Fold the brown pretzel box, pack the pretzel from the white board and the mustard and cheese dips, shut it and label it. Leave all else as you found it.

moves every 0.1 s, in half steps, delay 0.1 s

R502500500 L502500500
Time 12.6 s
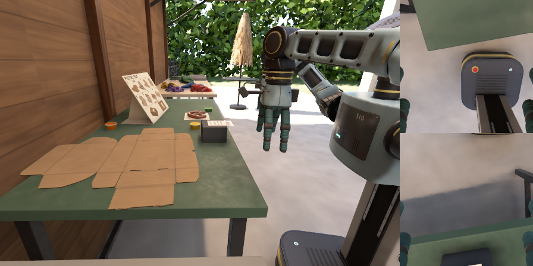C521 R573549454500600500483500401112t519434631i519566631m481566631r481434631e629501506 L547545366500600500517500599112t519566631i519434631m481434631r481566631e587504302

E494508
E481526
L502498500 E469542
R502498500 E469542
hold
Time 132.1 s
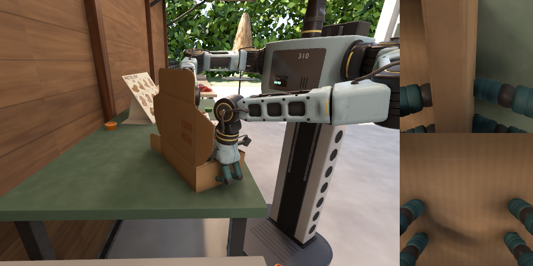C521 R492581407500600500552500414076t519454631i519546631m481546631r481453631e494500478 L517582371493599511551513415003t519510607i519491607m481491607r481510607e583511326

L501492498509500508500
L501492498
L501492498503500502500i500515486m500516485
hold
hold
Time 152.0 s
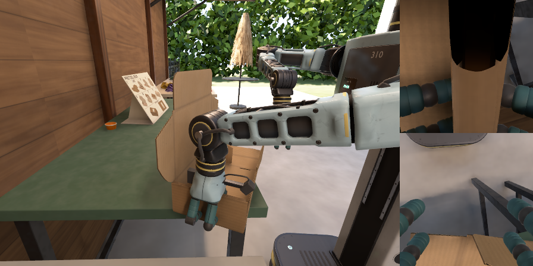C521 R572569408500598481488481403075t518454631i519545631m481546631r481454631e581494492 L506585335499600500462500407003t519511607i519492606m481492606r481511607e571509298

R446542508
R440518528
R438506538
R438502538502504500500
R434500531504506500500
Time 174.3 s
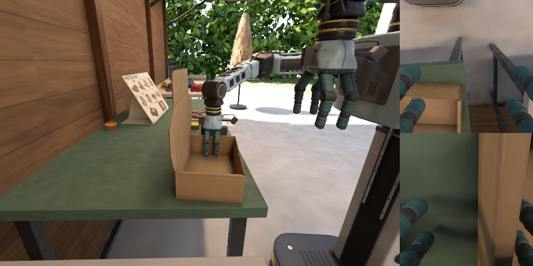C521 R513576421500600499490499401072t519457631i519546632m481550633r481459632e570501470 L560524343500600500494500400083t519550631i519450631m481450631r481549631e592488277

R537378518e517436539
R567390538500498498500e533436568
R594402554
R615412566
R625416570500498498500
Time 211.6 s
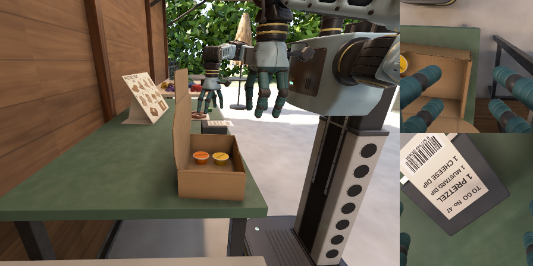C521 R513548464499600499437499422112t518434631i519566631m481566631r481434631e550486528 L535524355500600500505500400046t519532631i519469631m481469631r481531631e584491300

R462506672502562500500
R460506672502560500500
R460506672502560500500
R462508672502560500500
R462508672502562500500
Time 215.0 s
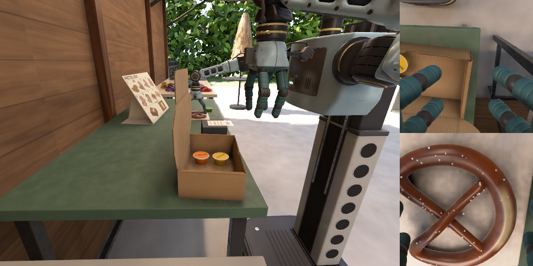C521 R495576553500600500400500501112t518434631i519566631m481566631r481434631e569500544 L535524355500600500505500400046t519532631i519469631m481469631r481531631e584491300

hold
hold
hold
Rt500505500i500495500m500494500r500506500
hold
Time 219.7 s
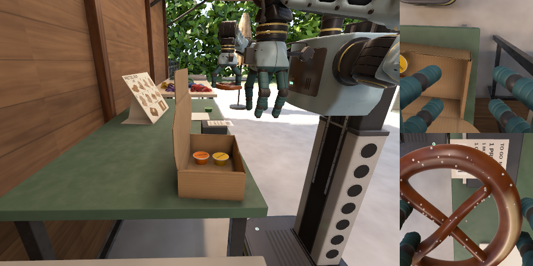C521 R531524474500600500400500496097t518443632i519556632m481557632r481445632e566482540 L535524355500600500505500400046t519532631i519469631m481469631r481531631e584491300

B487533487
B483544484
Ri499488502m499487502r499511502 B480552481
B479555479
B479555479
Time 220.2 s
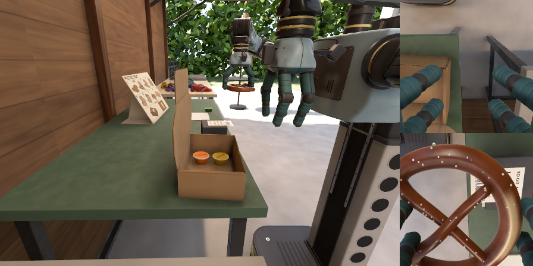C521 R544524457500600500400500501097t518443632i519556632m481557632r481445632e580482524 L541524338500600500499500400046t519531631i519469631m481469631r481531631e586491283

B480551480
B483543483
B488532488
B493519493
hold
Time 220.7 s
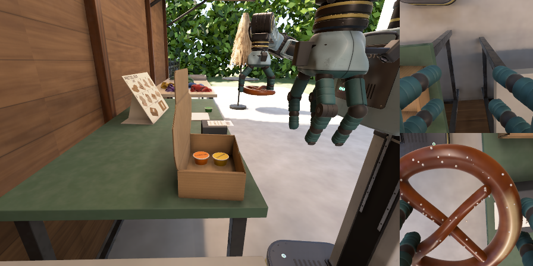C521 R556523438500600501400500508097t518443632i519556632m481557632r481444632e598482501 L545524319500600500493500400046t519532631i519469631m481469631r481531631e586491260

hold
hold
hold
hold
hold
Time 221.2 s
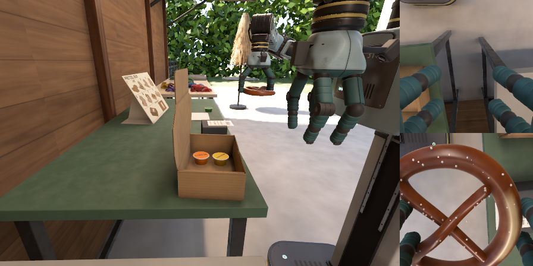C521 R555524439500600500400500508097t518443632i519556632m481557632r481444632e598482501 L545524321500600500493500400046t519532631i519469631m481469631r481531631e586491260

hold
hold
Rt502508502i499488502m499487502r499511502
Ri499488502m499487502r499511502
Ri499488502m499487502r499511501
Ri499488502m499487502r499511501
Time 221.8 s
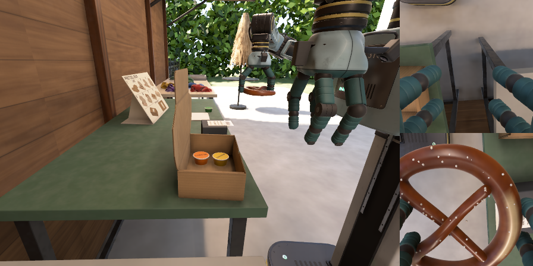C521 R555524439500600500400500508097t518443632i519556632m481557632r481444632e598482501 L545524320500600500493500400046t519532631i519469631m481469631r481531631e586491260

Ri499488502m499487502r499511501
R500500498i499488502m499487502r499510502
R480512467i499488502m499487502r499510502
R453528429
R428542395i499488502m499487502r499511502
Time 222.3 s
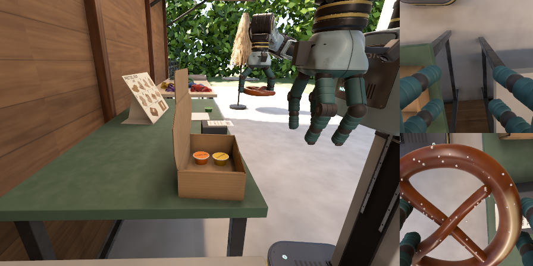C521 R555524438500600500400500508097t519443632i519556632m481556632r481444632e597482500 L545524320500600500493500400046t519532631i519469631m481469631r481531631e586491260

R415548376
R412552368e384486392
R412552366e391494382
R412552366e402502375
R412554366e412514368
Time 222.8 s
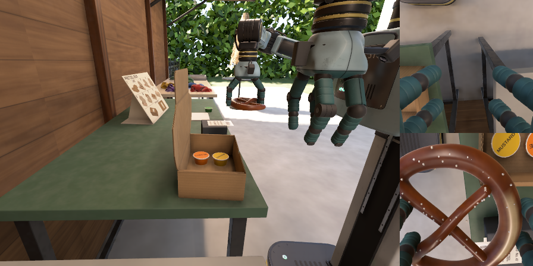C521 R539533415502600501400501508097t519443632i519556632m481556632r481444632e575478482 L545524320500600500493500400046t519532631i519469631m481469631r481531631e586491260

R410554366e424524363
R410554366496498504500e435534356
R410554368e449538349
R414556372
R430570397
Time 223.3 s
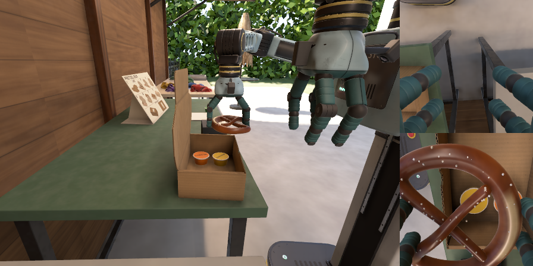C521 R520544389502600501400502507097t519443632i519556632m481556632r481444632e559482454 L545524320500600500493500400046t519532631i519469631m481469631r481531631e586491260

R452588427
R475604462
R489614483
R498614496
R502608498e499554480
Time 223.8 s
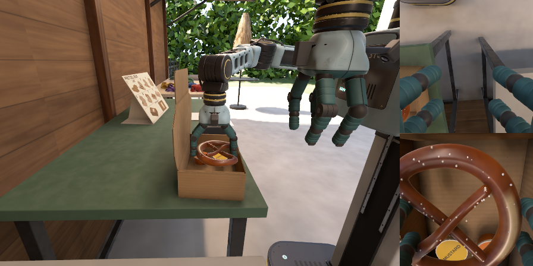C521 R511564375501600500400501507097t519443632i519556632m481556632r481444632e556497435 L545524320500600500493500400046t519532631i519469631m481469631r481531631e586491260

R502592500
R502572502
R502546502
hold
R502510502
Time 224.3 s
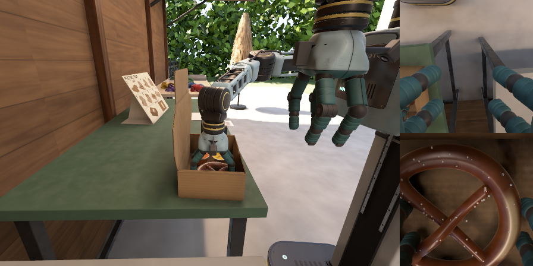C521 R511579374500600500400500507097t519443632i519556632m481556632r481444632e556503433 L545524320500600500493500400046t519532631i519469631m481469631r481531631e587491260

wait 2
Rt500506501i499490502m499489502r499509501
Rt500503501i500496501m500496501r500504501
Rt500499500i500501500m500501500r500499500
Rt500497500i500503500m500503500r500497500
Rt501496500i500504500m500504500r500496500
hold
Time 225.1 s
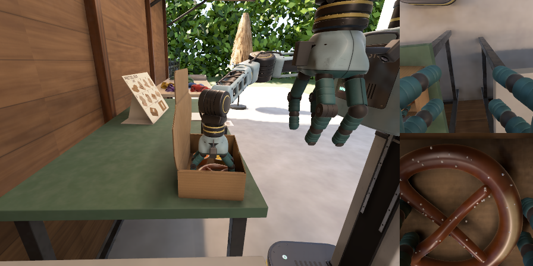C521 R511580374500600500400500507102t518440632i519559632m481559631r481442632e556504433 L545524320500600500493500400046t519532631i519469631m481469631r481531631e586491260

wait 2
Rt500500501
R502496502r500500501
R502494502
R504474502r500501501
R506450502t500501500
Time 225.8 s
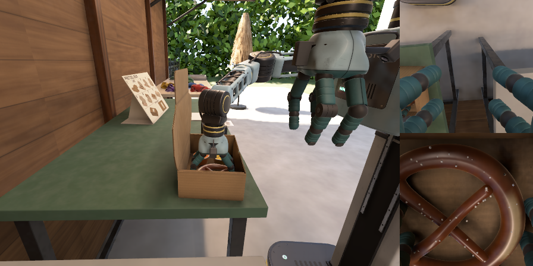C521 R511580374500600500400500507108t519437633i519561632m481561632r481439632e556504433 L545524320500600500493500400046t519532631i519469631m481469631r481531631e586491260

R508428503t500501500r500501500
R508416501t500500499i500502500m500502500r500498499
R508410501t500499499r500497499e501452510
R508408501t500498499i500503500m500502500e503450508
R508408501i500502499e502454504
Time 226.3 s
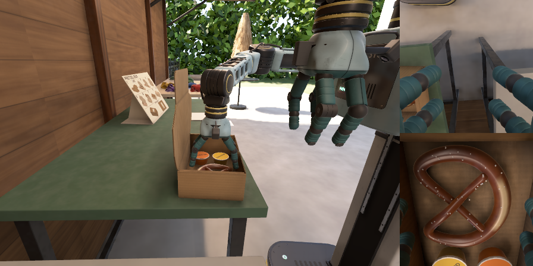C521 R512564374500600500400500507110t519437632i519563632m481563631r481438632e556495436 L545524320500600500493500400046t519532631i519469631m481469631r481531631e586491260

R510410501r500498499e504456504
R508430501t500499499
R506458502m500501500
hold
hold
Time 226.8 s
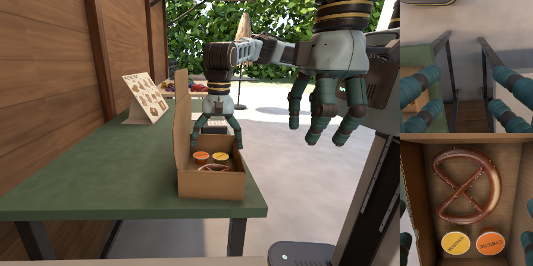C521 R513552374500600500400500507112t519436631i519564631m481564631r481436631e556489437 L545524320500600500493500400046t519532631i519469631m481469631r481531631e586491260

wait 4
R502498504
hold
hold
R504498504
hold
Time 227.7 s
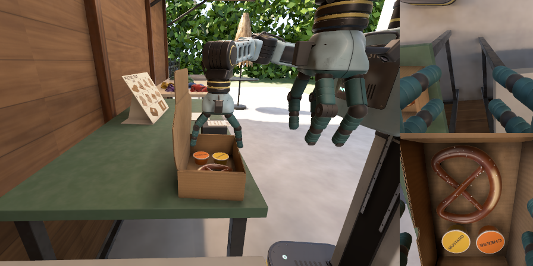C521 R513551374500600500400500507112t519436631i519564631m481565631r481436631e556488437 L545524320500600500493500400046t519532631i519469631m481469631r481531631e586491260

hold
R502500502
R502498504500498500500t500504500i500496500m500497500r500504500 L500498502500502500500
R509490519500474500500t500513500i500488500m500489500r500512500 L475496514502522502500
R517478541500444500500i500488500m500489500r500512500 L444492528506550506500
R525468560500420500500t500512500i500488500m500490499r500512500 L417488542509572509500
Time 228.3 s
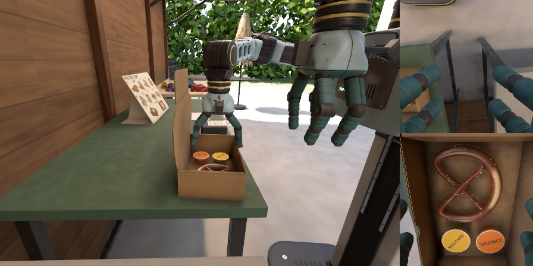C521 R513551375500600500400500504104t519440631i519560631m481562632r481439631e556488438 L544524320500600500490500400046t519532631i519469631m481469631r481531631e586491260

R527464570500406500500t500512500i500489500m500490499r500511500e510482573 L401484550509584511500
R529462572500402500500t500512500i500489500m500490500r500512500e514482575 L395484550509588511500
R531460572500400500500t500512500i500489500m500488500r500512500e515482571 L395484550511590511500
R531460572502398498500t500512500i500489500m500488500r500511500e519486571 L395486550511590513500
R531460572502398498500t500505500i500489500m500489500r500512500e521490569 L393486550511592513500
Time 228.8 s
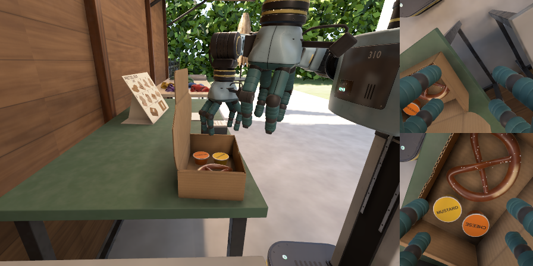C521 R518545387499600499415499447068t519460631i519543631m481546631r481457631e558485453 L526521329497600508441504420046t519532631i519469631m481469631r481531631e573489268

R527458572500398500500t500505500i500495500m500489500r500505500e525490568 L393486550511592513500
R521454571500398502500t500503500i500495500m500495500r500505500 L391486550511592513500
R513448569498398504500i500496500m500495500r500503500 L391488550511588513500
R505440568498398506500t500504499i500493499m500495499r500507499 L391494548511580513500
R499434566497398508500t500501500i500498500m500498500r500502500 L405516539507560512500e452498584
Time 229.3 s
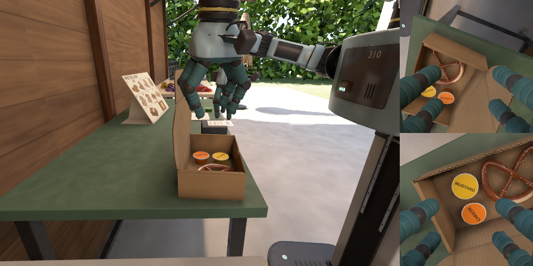C521 R522536401498600499469498405050t519468631i519534631m481534631r481467631e563483467 L504518338499599517405504470046t519532631i519469631m481469631r481531631e560488282

R495430565495398510500i500499500m500499500 L426544532505536508500
R493430563493400513500e532494548 L454568524
R489434561493400513500e529494542 L477580520
R477444562495400512500 L493566515
R461458563495400512500
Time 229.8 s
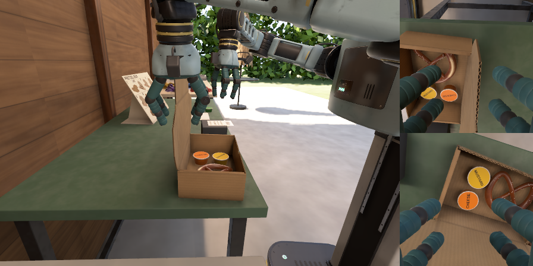C521 R521523413494599492537494407046t519469631i519531631m481531631r481469631e570482478 L490527345501598521400501496046t519532631i519469631m481469631r481531631e553491294

R443472566495400512500
R431486567493400513500
R423494566493400513500
R417502564493402513500e478512474 L502500500
R420520550495422510500
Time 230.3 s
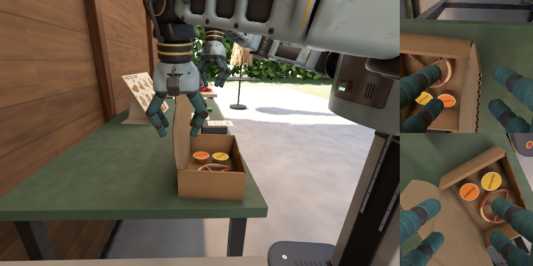C521 R509517426495598483588496452046t519469631i519531631m481531631r481469631e571485480 L490532346500598521400500496046t519532631i519469631m481469631r481531631e553493293

R424544530499450508500
R444570506500474506500
R467586490
R487572487
R497546490
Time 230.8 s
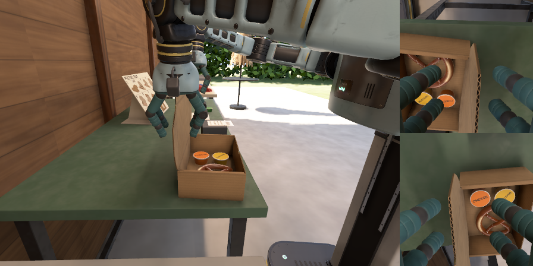C521 R495528431498598479599499486046t519469631i519531631m481531631r481469631e565490474 L489532346500598521400500496046t519532631i519469631m481469631r481531631e553493293

hold
hold
hold
hold
hold
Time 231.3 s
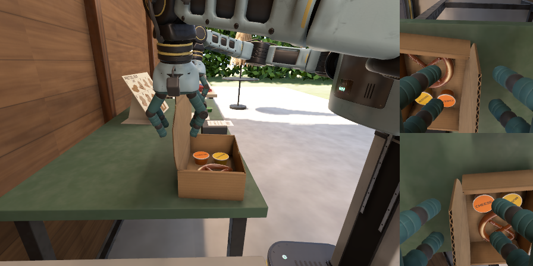C521 R495532430497598480599500486046t519469631i519531631m481531631r481469631e565491474 L490532346500598521400500496046t519532631i519469631m481469631r481531631e553493293

hold
hold
L504498498
hold
R504498498
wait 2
R502498500
hold
R502500500500510500500t500510500i500490500m500490500r500510500 L502500502500490500500t500491500i500510500m500510500r500491500
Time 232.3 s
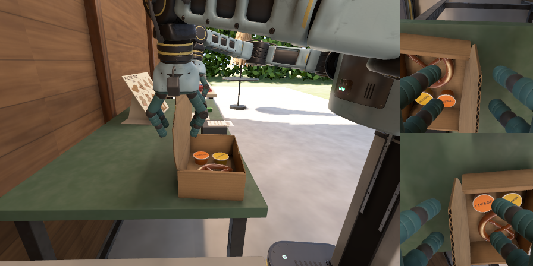C521 R495532430497598480599500486046t519469631i519531631m481531631r481469631e565491474 L490532346500598521400500496046t519532631i519469631m481469631r481531631e553493293

R502504494500534500500t500505499i500492499m500492499r500508499 L500504504500466500500t500495500i500508499m500508499r500492499
R499508490500556498500t500502500i500498500m500498500r500503500e504494504 L501506508500442498500t500498500i500503500m500502500r500498500
R497510488500572498500t500505500i500495500m500495500r500505500e504496504 L501510510500426498500t500495500i500505500m500505500r500495500
R499508488500576498500t500505499i500492498m500492498r500508498e504494504 L503508512498422498500
R507506489500574498500t500516495i500475491m500475491r500525491 L509506509498426498500t500495500
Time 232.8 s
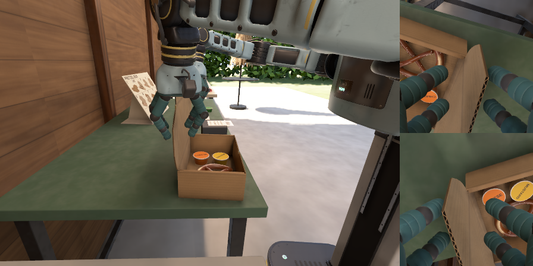C521 R494533429492598481591499458032t519476631i519524631m481525631r481476631e566491475 L489533347494598520406501467033t519525631i519476631m481476631r481524631e554493292

R513502489500568500500t500523489i500465481m500465481r500535481 L515502507500434500500t500496499i500507498m500507498r500494498
R519500491500564500500t500519491i500472485m500472485r500528485 L519500507500438502500t500487496i500521492m500521493r500480493
R521498490500562502500t500512496i500489496m500483493r500510496 L523500506502442502500t500481492i500529486m500528487r500472487
R523498490498560504500t500503501i500504504m500494499r500500502 L525500508502442504500t500501501i500496502m500497502r500503502e509490485
R523500488498558506500t500497503i500511507m500502503r500492505 L525500508504444506500i500486505m500491503e509490485
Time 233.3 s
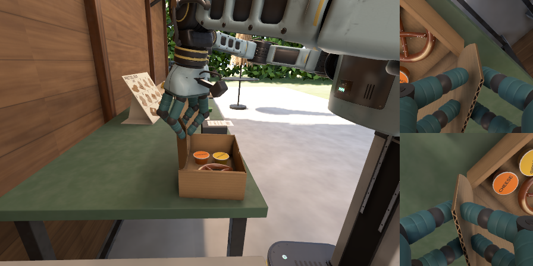C521 R497534427485598487563499422000t519487627i519502623m481511627r481496624e568490477 L492534348486598515429501429000t519513628i519498624m481488628r481504625e555493289

R523502488497558508500t500496503i500512506m500503502r500491505 L525500510505444508500t500508504i500479508m500489503r500519507e509494485
R523504486497556510500m500503502r500490504 L525502514505446510500t500504502i500489503r500510503e507500487
R523504484497556510500t500499500i500507502r500493502 L525504514505448512500i500496501m500498500r500503501e505502490
R523504480497552512500m500501500r500495501 L525504514505452514500m500501500e505496492
R524504478495548516500t500501500i500504501 L527504516505456516500t500498499e505498492
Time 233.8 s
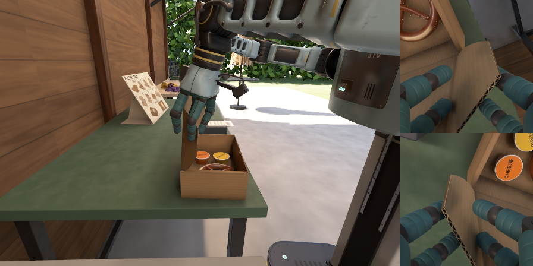C521 R501534424474596493529501404017t519480631i519514630m481517631r481486630e570489480 L496534350475596510460499408029t519524633i519479631m481478631r481521631e557492286

R526506476495544518500t500501500m500501500r500497501 L528506520505458518500t500496499
R526506476496542520500 L528506520507460518500t500495498m500502499
R524508474496538520500t500501500i500504501m500503501r500496501 L528508522507462519500t500494498
R524508474498536520500r500496501 L526508524506466522500t500494498
R522508474498530520500 L524508524505472520500t500494498
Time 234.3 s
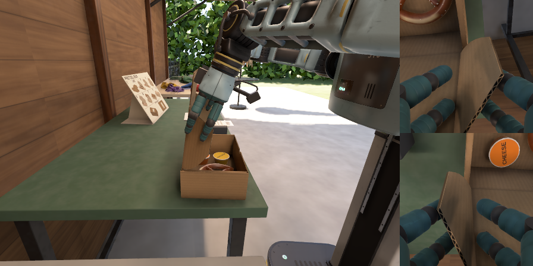C521 R505536420461592501500501400023t519479631i519518631m481518631r481482631e571488482 L500536354461592505487500401028t518523631i519479631m481481631r481520632e558492284

L517506517503482514500m500499501
Rt500502499 L511502509503490508500t500495499
hold
Rt500503499 Lt500496500
R502500500
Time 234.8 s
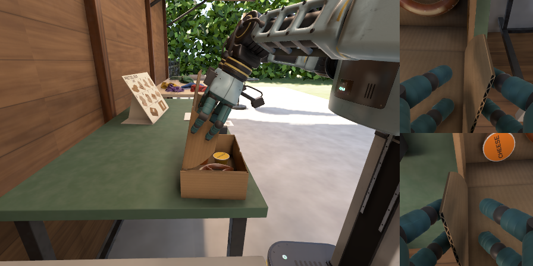C521 R507536417454589504489499401025t518479631i519520631m481520631r481480631e571488481 L503537356454589502498501400024t518520631i519479631m481480631r481520632e558492285

hold
hold
R507502491499508508500 L509504509501492508500
R513506481499516516500t500503500 L513508517503486514500t500498500
R518512473500520522500 L520512525503482520500
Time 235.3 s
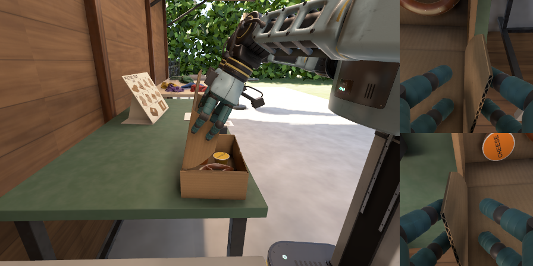C521 R507537417453588505487499401025t518479631i519520631m481520631r481480631e571488481 L503537357452588501500501400024t518519631i519479631m481480632r481520632e558492285

R518512471498518522500 L522512526506484522500t500499500
R514510477499512516500t500503499 L518508521503488516500t500499499
R509504487499506510500 L511504513503494510500
hold
R504500498
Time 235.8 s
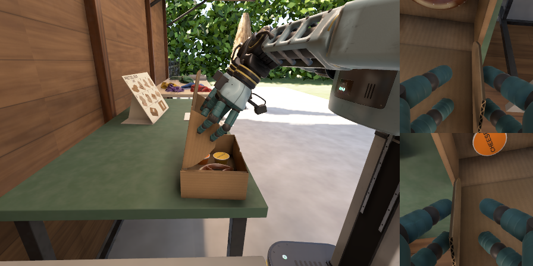C521 R509538413444582510478497402023t518481631i519520631m481520631r481480631e568489478 L505539361443582498508503400025t518520631i519479631m481480632r481520632e556493288

Rt500501500
hold
R502498500i500495500m500495500r500506500 Lt501500500i500506500m500506500r500494500
R500496504500498494500t501500500 L506498500498496502500
R498492506499494490500i500495500m500495500 L510498499498494506500m500506499r500497499
R499492508499494490500i500495500m500495500r500500499 L512502499495496518500i500506499m500506499r500500499
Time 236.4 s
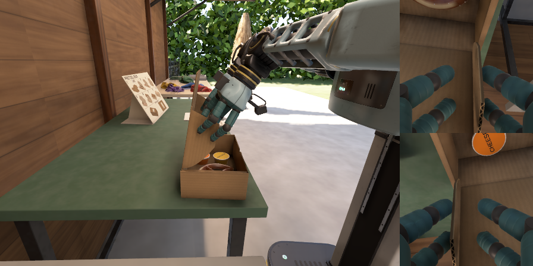C521 R509538413444582509479497402020t518481631i519517631m481517631r481482632e569489478 L506539360443582498508503400021t519520631i519483631m481483632r481518632e556493288

R501494510500494494500i500495500m500495500 L514508497494500533500t499500500i500506500m500506500r500500499
R503498508502494496500t499500500i500495500m500495500 L514512495495502544500
R504498506502494498500i500495500m500495500 L514516495496504548500i500505500m500505500
Ri500495500m500495500 L512516499496504550500i500505500m500505500
R502500502500496500500i500495500m500495500 L512516501496504550500i500506500m500506500
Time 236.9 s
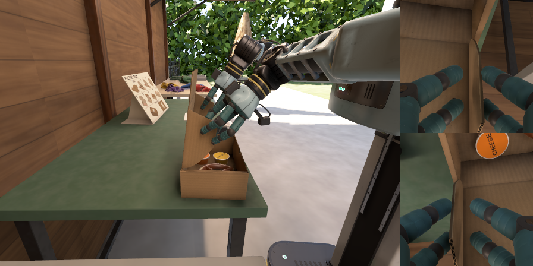C521 R509538414448585507483498402015t519480631i519511631m481511631r481482631e570489480 L507540360427568495509502400015t518521631i519490631m481490631r481519631e556495287

R502500502500496500500i500495500m500495500 L510514501497502544500t500495499i500507497m500506497r500492498e493520511
Rt500511496i500486493m500486493r500515495 L510512501499502534500t500485494i500520488m500520488r500476490e493516511
Rt500521491i500474482m500473482r500530485 L508508501500502522500t500475489i500531477m500530477r500464479e495508508
Rt500528486i500467472m500467472r500538476 L506504502t500477487i500530475m500530475r500464475
Rt500522488i500472476m500471475 Lt500480490i500527478
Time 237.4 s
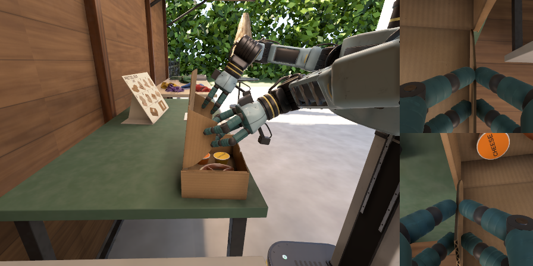C521 R509538415448585506485498401000t518486629i519499628m481500628r481487629e570489481 L508542360411545495506502400000t518514629i519501627m481500628r481513630e555499288

Ri500473478m500472476 Lr500465476
hold
hold
R514504499501498512500t500521489 L514510501499500512500
R526512498502498524500 L524518500500498524500
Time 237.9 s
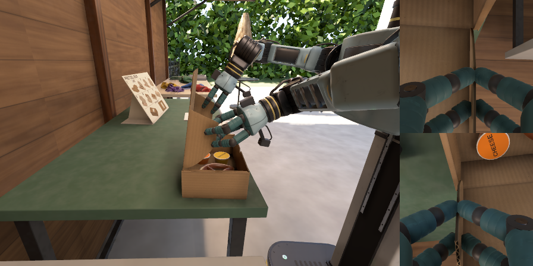C521 R509538415447585506485498401000t518487629i519499627m481500628r481487629e570489481 L509542360410544495506502400000t518513628i519501627m481500628r481513630e555499289

R536520497502498532500 L530526500500500532500
R538524497501498536500 L532530500501500536500
R538528497501498538500 L530532500501500538500
R536530495501500538500 L528534500503500538500
R534530495501500538500e498524500 L524534500503500538500
